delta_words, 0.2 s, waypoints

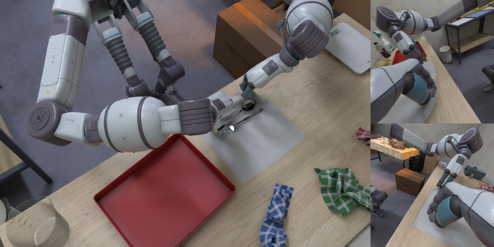R 73 879 538, -15 97 21, 81 0 58, 0, tips 19 52 152, 31 64 154, 6 64 154. L 218 885 647, -12 98 15, 80 0 60, 0, tips 22 -55 149, 29 -67 153, 6 -67 153. Base. Camera 1790, 0 87 50, 100 0 0

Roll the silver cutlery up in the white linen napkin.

Rt501502499i500499500m500499500 L right 4 up 3 near 5 tipaway 3 cw 1 tipleft 2t503479490i500517492m500506497 B500500500
